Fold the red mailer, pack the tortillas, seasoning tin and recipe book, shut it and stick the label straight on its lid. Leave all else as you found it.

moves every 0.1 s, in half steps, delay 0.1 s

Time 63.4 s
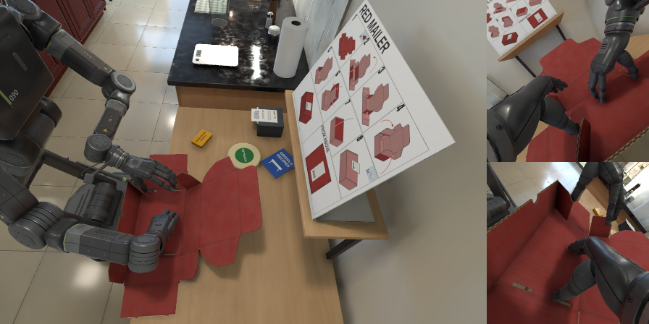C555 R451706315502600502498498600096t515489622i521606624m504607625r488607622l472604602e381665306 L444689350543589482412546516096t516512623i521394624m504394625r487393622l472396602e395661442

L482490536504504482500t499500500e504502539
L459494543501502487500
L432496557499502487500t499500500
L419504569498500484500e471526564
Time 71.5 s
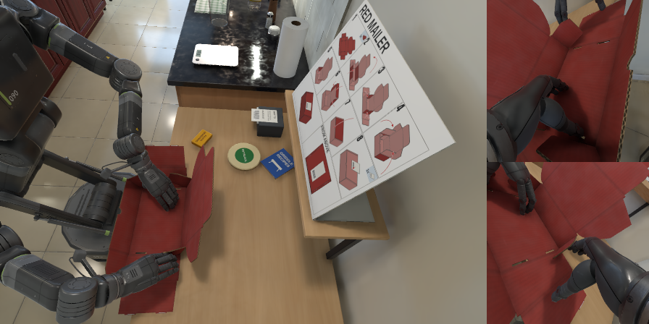C555 R453695287514598510578483560096t515488623i522603625m504606625r488607622l472604602e359667291 L441706348501600499426501568095t516508624i521402626m504395624r487399622l472400604e405648442

R512520585500520500500i501503499
R509528568500520500500
R510530546500516500500i501503499
R511532534500512500500i500504499
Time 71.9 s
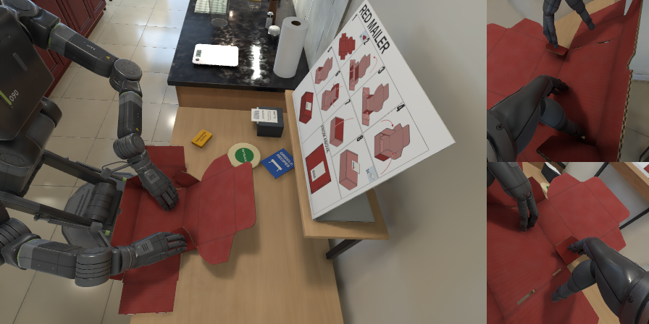C555 R455698303515598509583483553096t515488623i522603625m504606625r488607622l472604602e357673298 L441706348501600499426501568095t516508624i521402626m504395624r487399622l472400604e405648442

R506510507500502500500
R497482477499490502500i499501500
R492456435499480502500
R488450409500472500500e527452444
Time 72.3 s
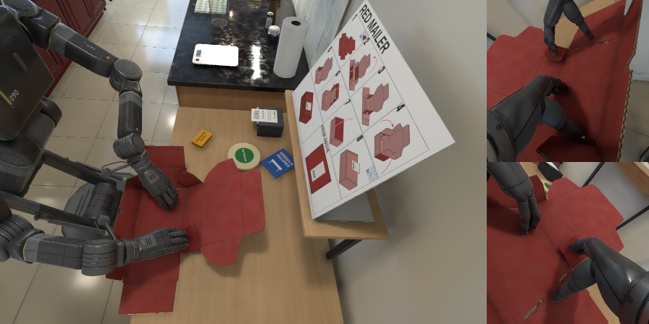C555 R456699305515598509584483551096t515488623i522607624m504606625r488607622l472604602e357674299 L441706348501600499426501568095t516508624i521402626m504395624r487399622l472400604e405648442

R478458409502476501500
R463470431500486500500
R457482459503494497500
R461486476509498489500
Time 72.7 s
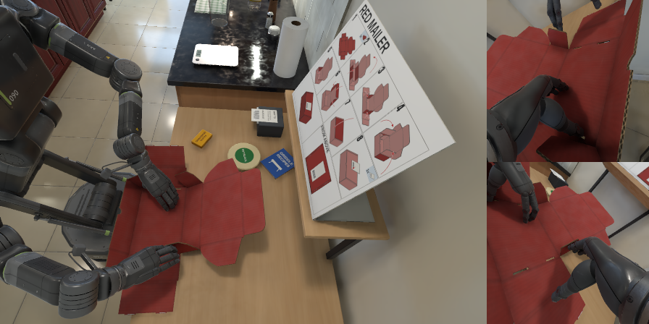C555 R451691288513598511576482563096t515488623i521604625m504606625r488607622l472604602e359666290 L441706348501600499426501568095t516508624i521402626m504396624r487399622l472400604e405648442

R457486483515502481500
R444488483518510475500
R434492481518518475500
R429496481518524475500
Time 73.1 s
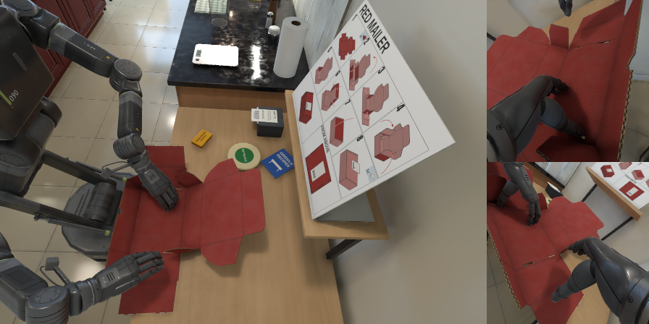C555 R442688284525595519574468559096t515488623i521604625m504606625r488607622l472604602e348670290 L441706348501600499426501568095t516508624i521402626m504396624r487399622l472400604e405648442

R431500487515528476500
R438502496515530476500
R464512521513526482500
R500524548508518486500e478538582
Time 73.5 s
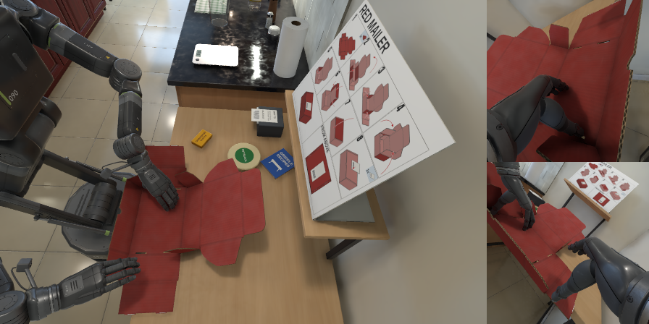C555 R429687281545586523576450541096t515488623i521604625m504606625r488607622l472604602e331678300 L441706348501600499426501568095t516508624i521402626m504395624r487399622l472400604e405648442

R544518553503510493500
R577502535502504496500
R593490522
R595494528
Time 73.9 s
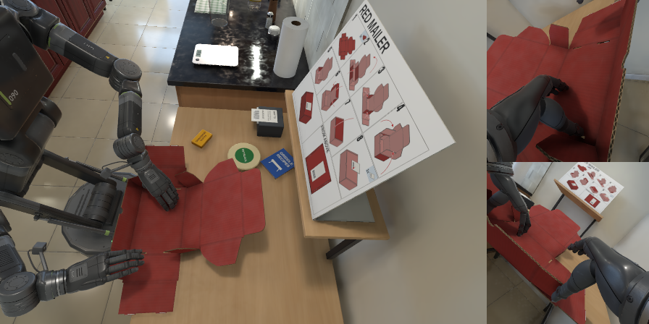C555 R434690289553582522575443532096t515488623i521604625m504606625r488607622l472604602e332683311 L441706348501600499426501568094t516507624i521402626m504395624r487399622l472400604e405648442

R569488551t500501500
R537478574501500503500
R503480585506504507500
R482494584512510517500t501502501e477518551
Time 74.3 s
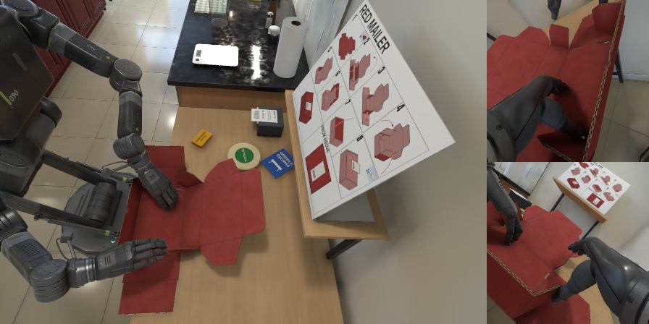C555 R447687298552582523576443532096t514486622i521604625m504606625r488607622l472604602e341683312 L441706348501600499426501568094t516508624i521402626m504395624r487399622l472400604e405648442

R476510568515512520500
R480520550516512518500t502501501e473510532
R483526534511508514500e464502506
R482526525507504508500e463498499
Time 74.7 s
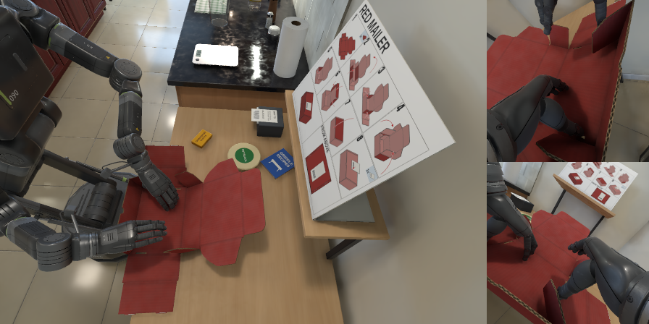C555 R443688312545585526583450522096t514488623i521604625m504606625r488607622l472604602e337686320 L441706348501600499426501568094t516507624i521402626m504395624r487399622l472400604e405648442

R497506503500500500500t502499500
R519480478493494492500t502499500
R531466457487490485500t502498499
R528468449485488480500
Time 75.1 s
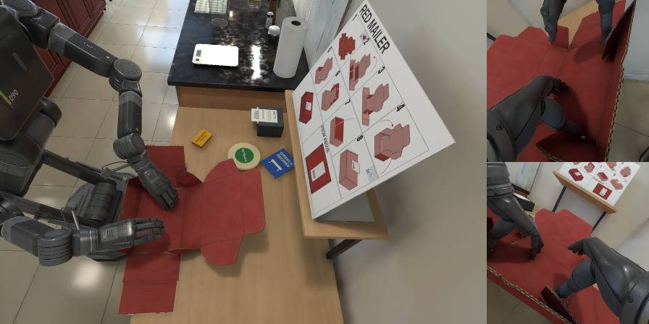C555 R441689313544586527584450521096t516489624i521604625m504606625r488607622l472604602e333685318 L441706348501600499426501568094t516507624i521402626m504395624r487399622l472400604e405648442

R518482460488492483500
Rt499499500
R505498498
Rt499500500
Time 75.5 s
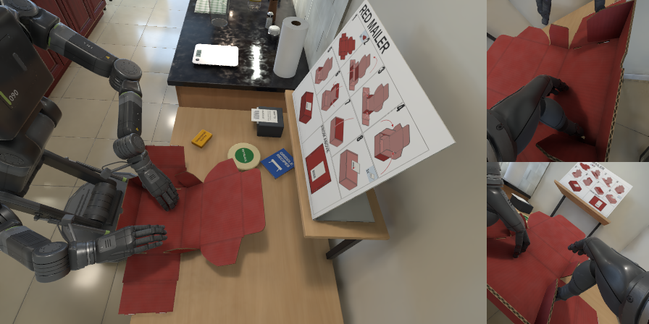C555 R445685305551583523577444530096t516488623i521604625m504606625r488607622l472604602e337683312 L441706348501600499426501568094t516507624i521402626m504395624r487399622l472400604e405648442

hold
hold
hold
R505502502
R507504503
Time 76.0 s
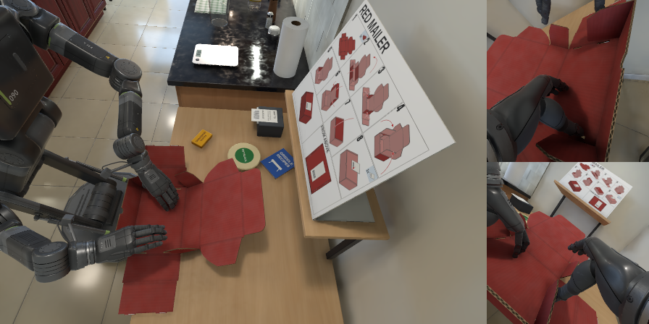C555 R445685305551583523577444530096t515488623i521604625m504606625r488607622l472604602e337683312 L441706348501600499426501568094t516507624i521402626m504395624r487399622l472400604e405648442

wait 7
Rt500501500
hold
hold
hold
Rt500499500
hold
hold
hold
hold
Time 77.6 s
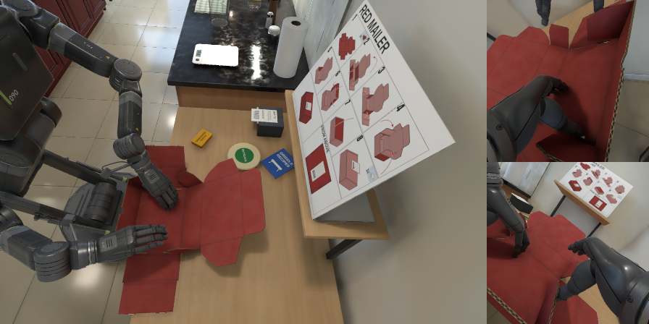C555 R446685305551583523577444530096t515487623i521604625m504606625r488607622l472604602e337683312 L441706348501600499426501568094t516507624i521402626m504395624r487399622l472400604e405648442

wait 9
R486500483499498497500
R467500461501498494500
R446504434500500489500
R435512420502500486500e453496496
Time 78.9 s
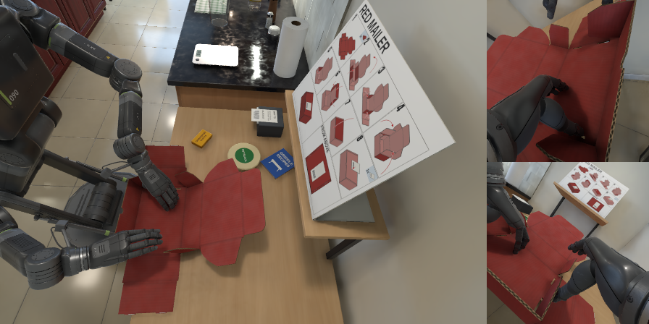C555 R441685300553581524575442530096t515487623i521604625m504606625r488607622l472604602e334683311 L441706348501600499426501568094t516507624i521402626m504395624r487399622l472400604e405648442

R432528412505502480500e460502511
R438548415509506475500
R455570425511510472500
R478584437510510469500
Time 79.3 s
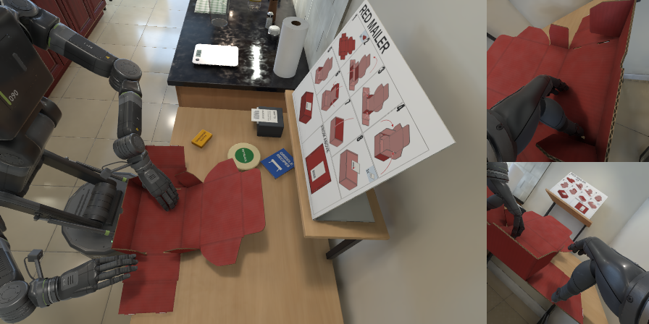C555 R429691283565571525567430526096t515487623i521604625m504606625r488607622l472604602e327683312 L441706348501600499426501568094t516507624i521402626m504395624r487399622l472400604e405648442

R520576461508508473500
R557560482506506481500
R572532495502504490500
R562508499
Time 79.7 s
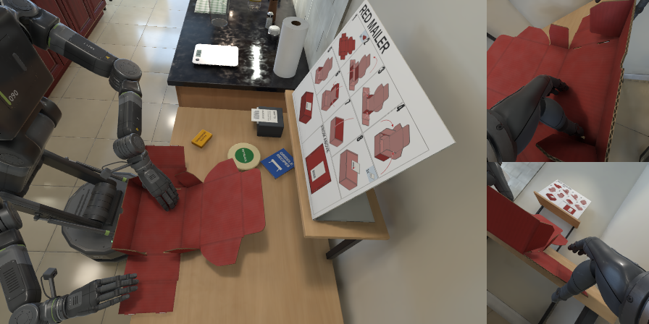C555 R433704276578557526555418518096t515487623i521604625m504606625r488607622l472604602e335684315 L441706348501600499426501568094t516507624i521402626m504395624r487399622l472400604e405648442

R537476497
R515448496
R505418502
R505398518t500502501
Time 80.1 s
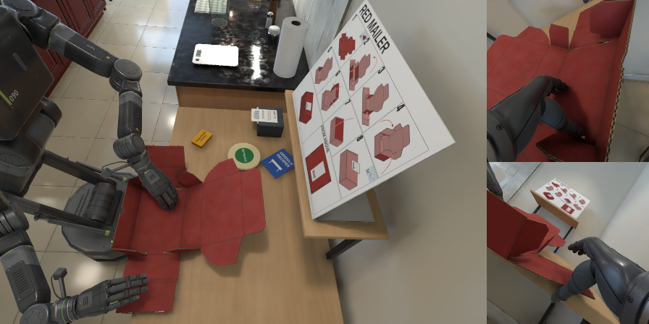C555 R439698275578557525554418518096t516486622i521604625m504606625r488607622l472604602e341684314 L441706348501600499426501568094t516507624i521402626m504395624r487399622l472400604e405648442

R506394540
R506402560t499504501
R504418579
R504434594
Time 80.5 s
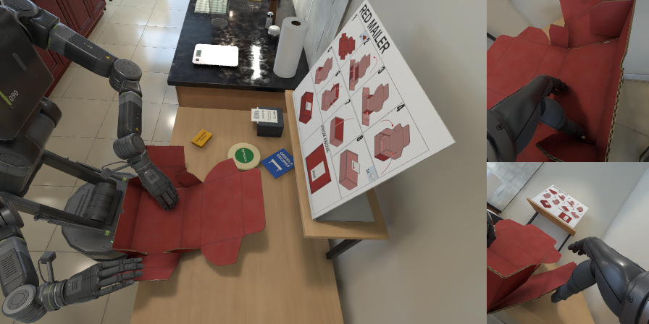C555 R440679284578557525555418518096t515487623i521604625m504606625r488607622l472604602e336684315 L441706348501600499426501568094t516507624i521402626m503395624r487399622l472400604e405648442

R502458608t500502501e448504527
R500480612t501502501e432498511
R498502598e435494503
R499508570t504502500e453492496
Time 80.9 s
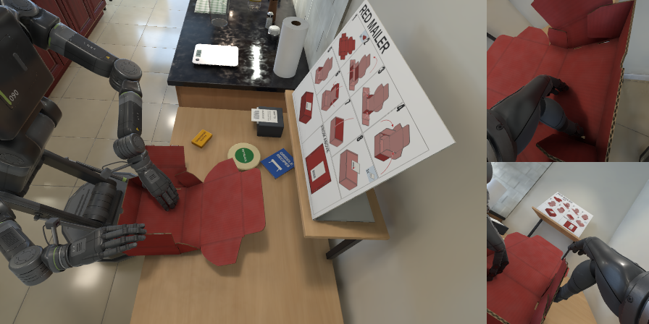C555 R439671304578558525555418518096t512488623i521604625m504606625r488607622l472604602e327685320 L441706348501600499426501568094t516507624i521402626m504395624r487399622l472400604e405648442

R503502517501498503500e479490478
R505494460500498504500t508501501e500486456
R497498415499498508500t509501501
R484506394497496512500
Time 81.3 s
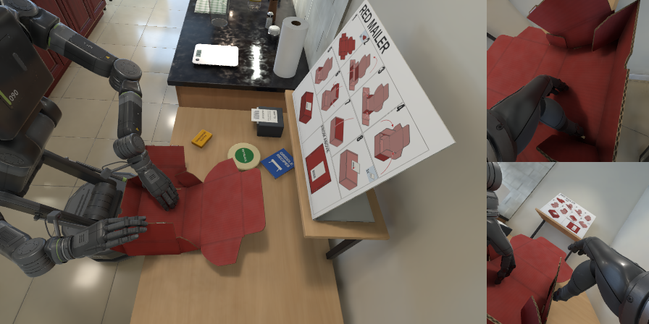C555 R439671304577559525556419519096t515490623i521604625m504606625r488607622l472604602e322683316 L441706348501600499426501568094t516507624i521402626m504395624r487399622l472400604e405648442

R470512405495494515500
R461516432495494515500t502502500i500499500m500499500r500498500l500499501
R455526478t499501500i500499500
R454538519498502505500t497502501i500498501m500497500r500497500l500498501
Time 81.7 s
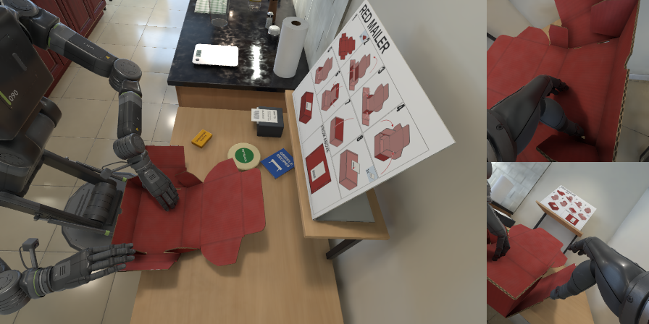C555 R432674288570566526562425523096t519491624i521602625m504606625r488605622l472604603e321678304 L441706348501600499426501568094t516507624i521402626m504395624r487399622l472400604e405648442

R457548557498504504500t496500501m500496500r500497500l500498501
R465550577498506504500t497503501m500498500l500499500
R494540585500506504500r500496500l500498501
R525524581499504506500t500511502i500498500m500499500r500496500l500497502
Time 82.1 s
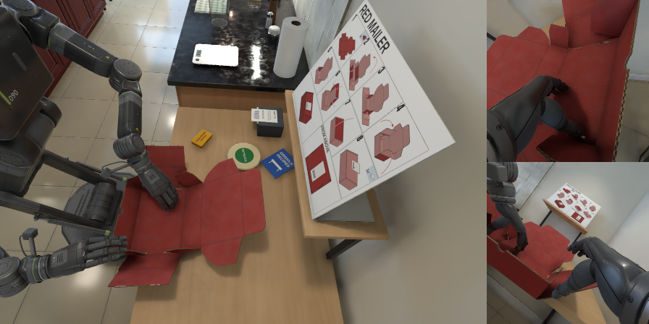C555 R423683298569568523564427522095t515492624i521601626m504602625r488602622l472601604e311680314 L441706348501600499426501568094t516507624i521402626m504395624r487399622l472400604e405648442

R546504558497502507500t500501500i500499500m500498500r500498500l500502499
R548488530496500509500t500497500i500496500m500495500r500496500l500498501
R528468506495490511500i500496500m500495500l500496502
R507454494493480515500m500495500r500495500l500495502
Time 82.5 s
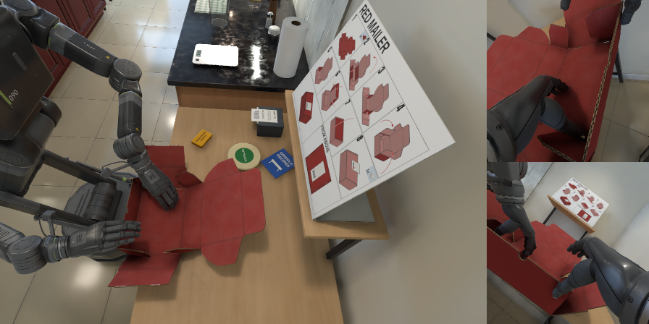C555 R430684308566572521568431523091t515493624i521598626m504599625r488598622l472598605e312681317 L441706348501600499426501568094t516507624i521402626m504395624r487399622l472400604e405648441

R502450486489472515500i500497499m500495500
R512456483485468513500i500497499m500495500r500495500l500497501
R524470485481464509500i500497500m500495500
R536482488477464507500t500507501m500499500r500495500l499499500
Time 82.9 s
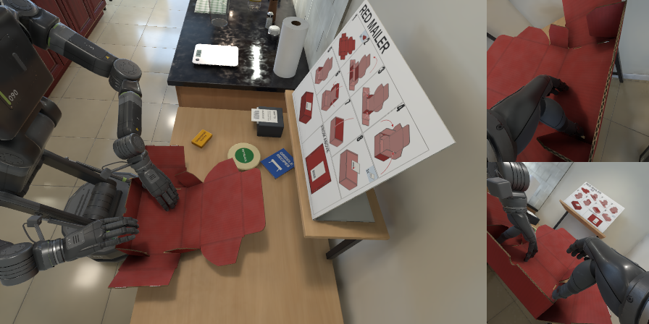C555 R431675306555579527568439541086t515492624i521593625m504593625r488592621l473590609e318676301 L441706348501600499426501568094t516507624i521402626m503395624r487399622l472400604e405648442

R543492488474466504500t500520502i500492501m500496500
R546496490475466502500t500505500i500496500m500495500r500496500l500498500
R548496491475466502500t500505499r500496500
R549496489475466502500t500505499i500497500m500495500r500495500l499500499
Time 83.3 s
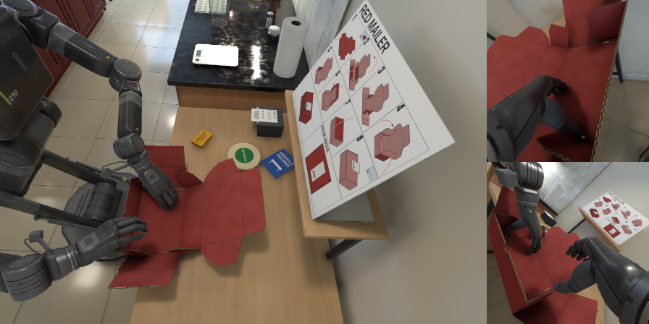C555 R438674303547585525556450566069t515504625i521587626m504588625r488588621l473585610e332669288 L441706348501600499426501568094t516507624i521402626m503395624r487399622l472400604e405648442

R549496489473464501500t500509500i500496500m500495500r500496500l499501499
R546498490473466501500t500505500m500495500r500495500l499502499
R548498491473466501500t500504500i500497500m500495500l499503498
R549498489473466501500t500503500i500496500m500495500r500495500l499508498
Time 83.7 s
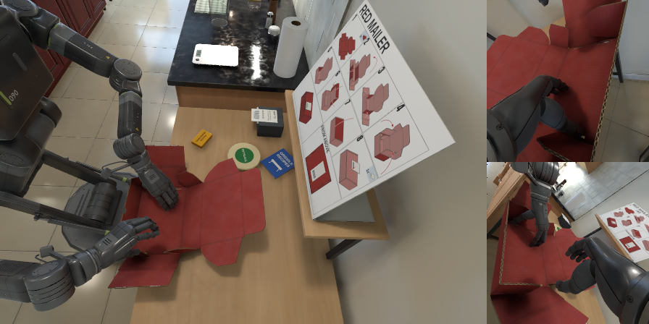C555 R447673301541589520538464585059t515510625i521584626m504583625r488582621l473582611e347661280 L441706348501600499426501568094t516507624i521402626m503395624r487399622l472400604e405648442

R548496491475466502500t500504500i500496500m500495500r500496500
R548498491475466502500t500504500i500496500m500495500r500495500
R550502492475466502500t500504500i500495500m500496500r500496500
R553510493476468500500t500504500i500495500m500495500r500495500
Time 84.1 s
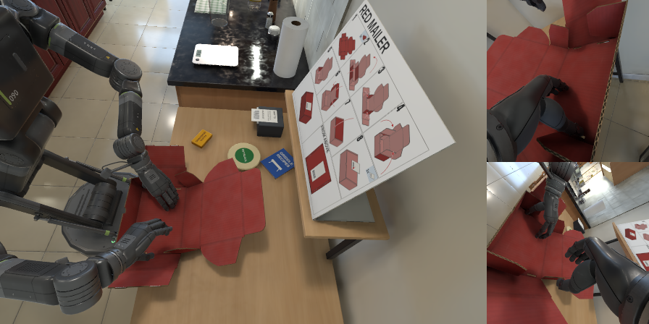C555 R456673299536592513517480596049t515514625i521580626m504576625r488577622l472590609e364653279 L441706348501600499426501568094t516507624i521402626m504395624r487399622l472400604e405648442

R556526501480476500500t500504500i500494500
R553538509488484501500t500504500
R535532509t500504500
R518514504498498499500t501509499i500494499m500498500
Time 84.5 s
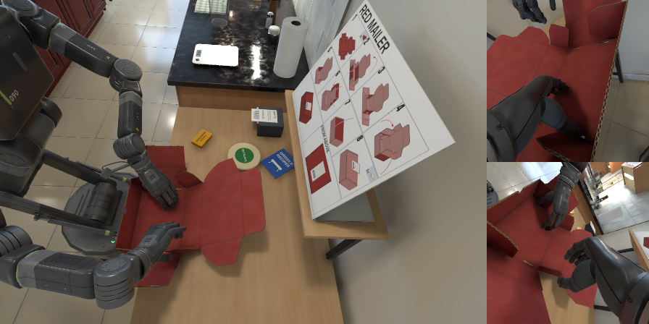C555 R465678299534594508502491600039t515519625i521573626m504572625r488573622l472590609e378648284 L441706348501600499426501568094t516507624i521402626m504395624r487399622l472400604e405648442

Rt500501500i500499500m499500500l500499500
Rt499500500l500485500
Rt499498500m500501500
hold
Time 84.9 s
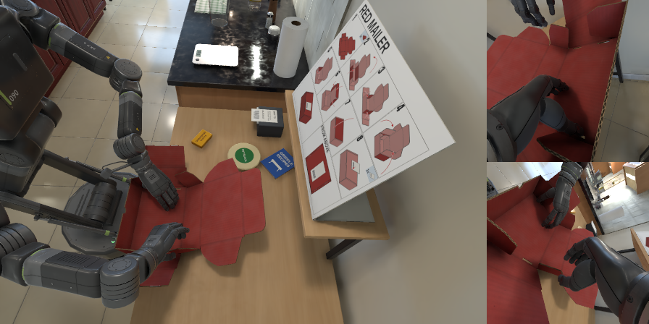C555 R466679299535593508501491600035t515522625i521571626m504572625r488573622l472581610e380648286 L441706348501600499426501568094t516507624i521402626m504395624r487399622l472400604e405648442

R504502502t500502500i500498500m500498500r500498500l500502500
R506514501t501506499i500495499l500499500 Lt499489502
R511528500t500501500i500497500l500497500
R513538499499500502500t500501500i500498500r500496500l500494500
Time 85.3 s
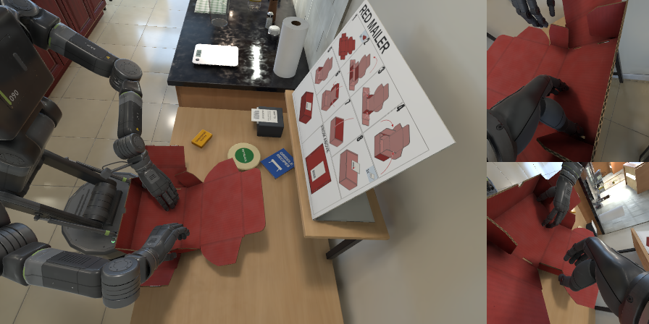C555 R467681299535593508502491600030t515525624i521569625m504570625r488571621l472576609e380648286 L441706348501600499426501568094t516507624i521402626m504395624r487399622l472400604e405648442

R515540500t500509498i500495499m500497499r500494500l500492500
R515540500t500501500i500498500m500498500r500498500l500498500
R513536501t500503500i500497500m500495500r500497500l500496500
R508524501t500498501i500501500m500499500
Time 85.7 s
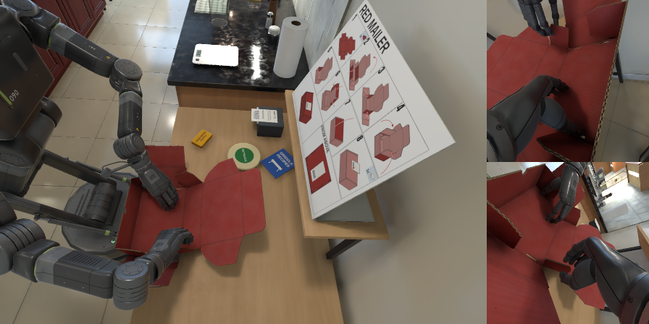C555 R469688299534594508502491600022t515529623i521565625m504568625r488566622l472569609e383649288 L441706348501600499426501568094t516507624i521402626m504395624r487399622l472400604e405648442

Rt501511497i500494498m500497499
Rt500500501i500499500m500498500
Rt500502500i500499500m500499500r500496500l500496500
R503500499t501509497i500496499m500497499l500495500
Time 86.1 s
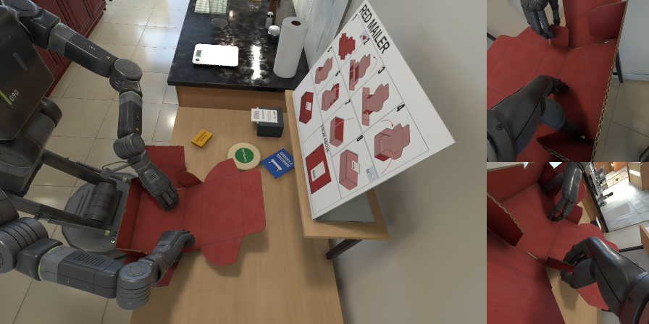C555 R470691299534594507502492600017t515532623i521563625m504565625r488565622l472567609e384649290 L441706348501600499426501568094t516507624i521402626m504395624r487399622l472400604e405648442

Rt500502501i500498501m500497501r500496500
Rt500501501i500498501m500496501r500495500l501494500
Rt499497502i500499501m500497501r500495500l500494500
Rt499502501i500495500m500495500r500495500l500494500
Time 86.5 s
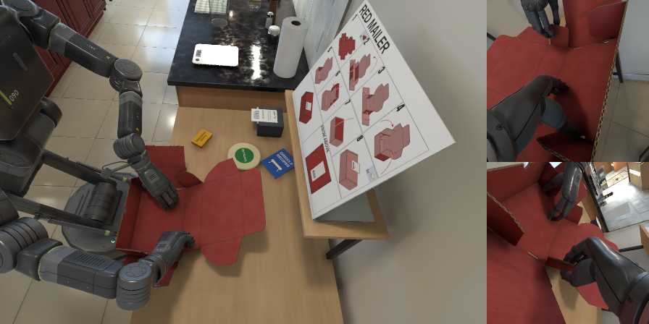C555 R470691298534594507502492600012t515534624i521561625m504562626r488559622l472561609e384649290 L441706348501600499426501568094t516507624i521402626m504395624r487399622l472400604e405648442

Rt500504500i500495500m500494500r500495500l500494500
Rt500505500i500495500r500495500
Rt500505500i500495500m500494500r500495500
Rt500500499i500495500m500494500r500500499
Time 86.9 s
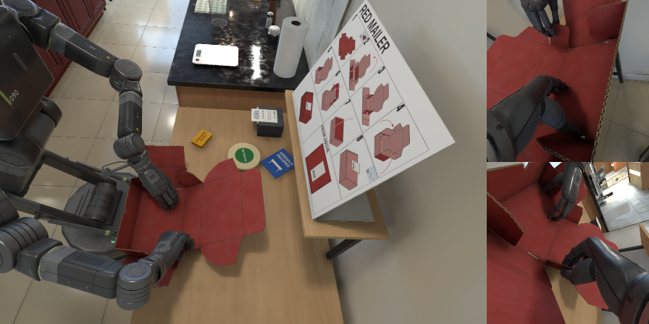C555 R470691299534594507502492600004t515537625i521555626m504556626r488554622l472554609e384649290 L441706348501600499426501568094t516507624i521402626m504395624r487399622l472400604e405648442

Rt501512496i500495498m500497498r500498499l500498500
Rt503525489i499490495m501495496r500496498
Rt503527489i499490495m501495496r500498499
Rt503524489i499490495m501493496r501496499
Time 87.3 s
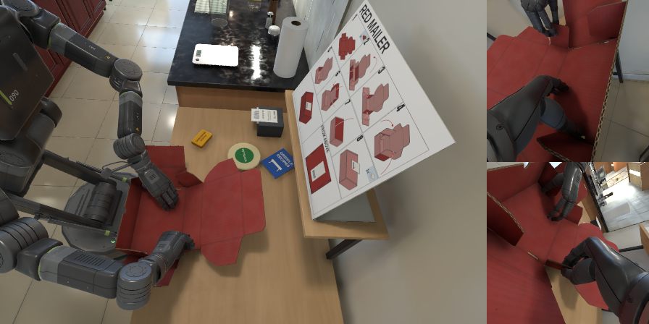C555 R470691299534594507501492600000t515540624i520552625m504555625r487553622l472552609e384649290 L441706348501600499426501568094t516507624i521402626m504395624r487399622l472400604e405648442

R497500501t503525488i500487494m500492496r501495498
R480498504500502496500t504528486i500485493m500490495
R457500507500502491500t504529485i499484492r501494497
R436508511499502482500i496485493
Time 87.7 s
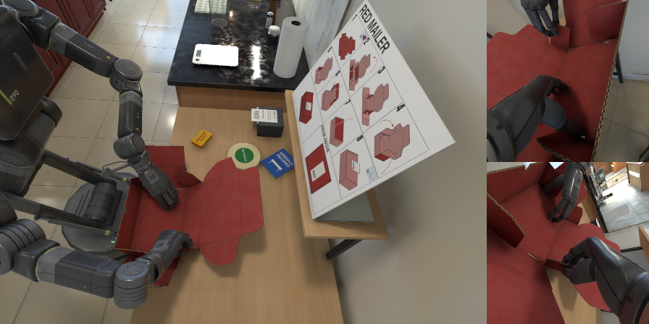C555 R468690299536593507502492600000t515540624i525551625m503555625r487553622l472552609e382650289 L441706348501600499426501568094t516507624i521402626m504395624r487399622l472400604e405648442

R426520513499502478500i494487493
R430530514500504480500
R443536514501502483500
R467530509500502489500t507529485m501493497
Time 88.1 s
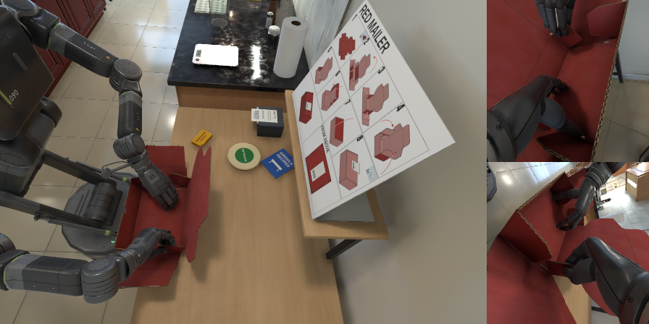C555 R456693301550586506502492600000t513540623i517552624m503553624r487554622l472552609e362659283 L441706348501600499427501568094t515507624i521402626m504395624r487399622l472400604e405648442

R486524507
R496520505
R498522504t507528486i502483492 L500524509t500488502l500502501
L501498494505496504500t500492501i500502500
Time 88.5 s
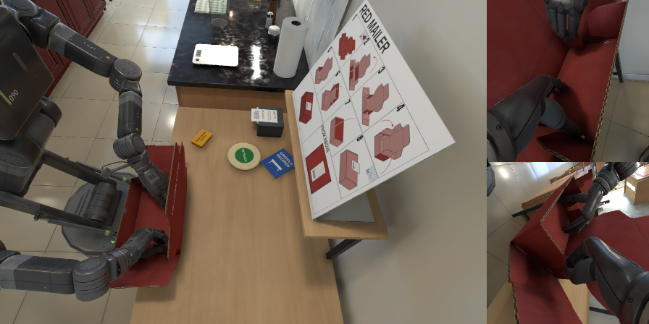C555 R452697303554584506502492600000t513542623i518554625m503554625r488553621l472552609e355662283 L441706348501600499426501568094t516507624i521402626m504395624r487399622l472400604e405648442

L503466479505494504500t500497501i500499500e510476474
R502514501 L501422478t500504499i500497499e520460480
L495388498501496498500t500505499i500498499m500502500r500502500l500499500e528450506
L480388535499496493500t500499500m501500500e526460540
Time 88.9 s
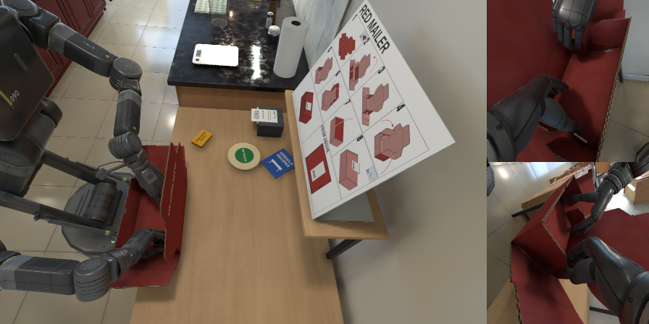C555 R452697302554584506502491600000t515542623i523553625m503554625r488553621l472552609e354662283 L441700345499600501425499566088t515503625i521401626m504399626r487399622l472402605e407645438

L467404564499494487500t500489502i500505501m500502500r500503500l500501501e521470566
L458414582498492484500t500499500i500502500m500503500l500501500e516478577
L453420589499490482500t500494501i500504501m500502500r500503500l500503501e510480575
L452426592499490482500t500505498i500499499r500502500l500501500e506480573
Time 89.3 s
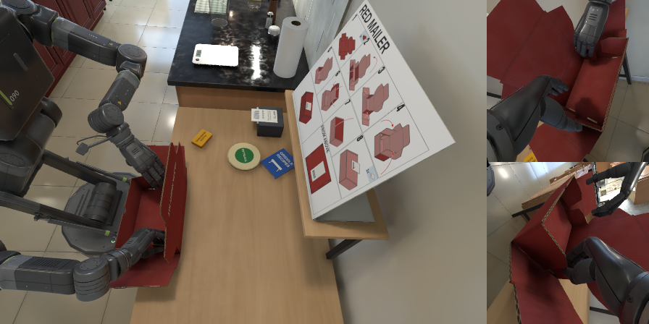C555 R452697303554584506502491600000t515542623i523553625m503553625r488553621l472552609e354662283 L434678357509600500422507562082t515500626i521404626m504401626r487402622l472402606e411638450

L454430593499488482500t500501499i500502500m500504500r500504500l500501500e502480569
L458446604494486484500t500501499e492490580
L464466613491482487500t500494501i500503501m500502500r500503500l500499500e481502595
Rt506527486r501494497 L473494624484476491500t500499500i500500499m500501500l499498499e463518611
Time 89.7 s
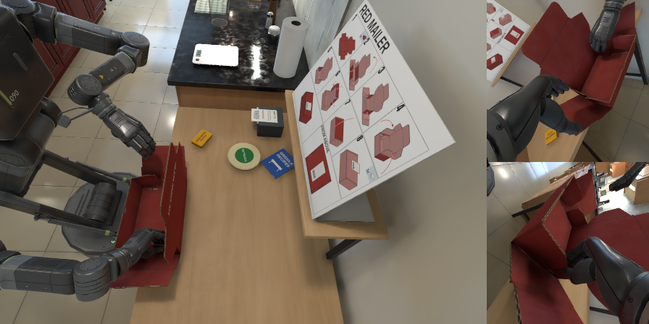C555 R452697302554584506502491600000t515542623i523553625m503554625r488553621l472552609e354662283 L426665375521598499418518555081t515501625i521406626m504405626r487406622l473408608e411635465

L479518620480474495500t500495501i500501500m500502500e445530618
L486554599480476495500t500483500i500508501m500505500e433546606
L489582574484478493500t500502499i500501500m500501500e428556582
L495596540489484491500t500498500i500503500m500501500e441558544
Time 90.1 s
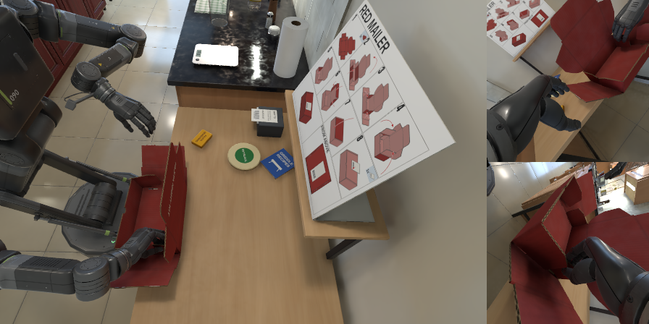C555 R452697303554584506502491600000t515541623i523553625m503553625r488553621l472552609e354662283 L422669395526596491412527540072t515494626i521408626m504407626r488406622l472406607e402640487

L499588513493490490500t500511499i500496499m500499500e457550513
L500562500498494495500
Rt507527487i497482491 Lt500505499
hold
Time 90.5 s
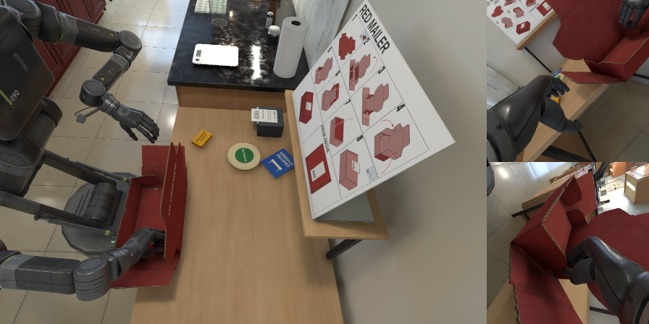C555 R452697303554584506502491600000t515541623i523553625m503553625r488553621l472552609e354662283 L421685399532594489411534531076t515498625i521408626m504407626r488407622l472406607e392650492

hold
Ri502483492
hold
L503500499
L504502500
hold
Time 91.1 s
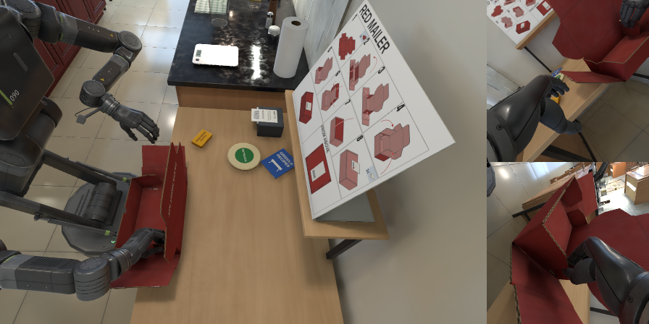C555 R452697303554584506502492600000t514542623i516553624m503553625r488553621l472552609e354662283 L421686399532594489411534530077t515499624i521407626m504407626r488407622l472406607e392650492

hold
hold
L504506486493502501500
L507512470483502503500
R504506500 L507512450474498504500
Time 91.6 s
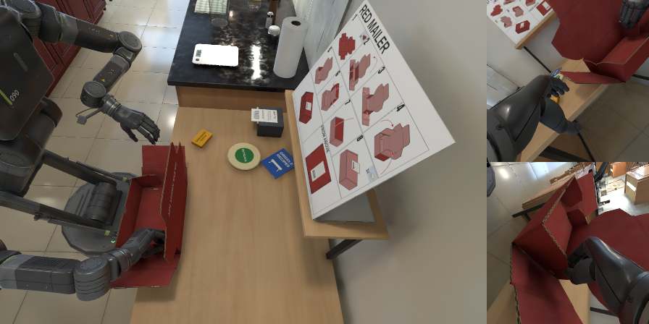C555 R452697303554584506502492600000t514542623i517554625m503553625r488553621l472552609e354662283 L422686398532594486411535530077t515499624i521407626m504407626r488407622l472406607e392650492

R506500501 L507508442471492500500e493536462
R509494500 L503500440474482495500e494546440
R509490500 L500494441477472492500e493552424
R504490500t507526487i503481491 L495488443478466490500e488556411
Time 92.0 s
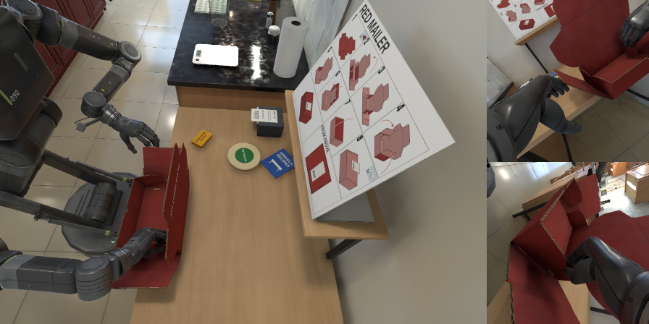C555 R453696303553585506502492600000t515542623i517554625m503553625r488552621l472552609e355662283 L423688386535590472410540517077t515499624i521407626m504407626r488407622l472406607e391657485

L494486445479466488500e485552408
L497490444481466485500e481548401
L500496443483466484500e478540398
Rt504518492i501484493m501496498r500497498 L500502441484466482500e475534394
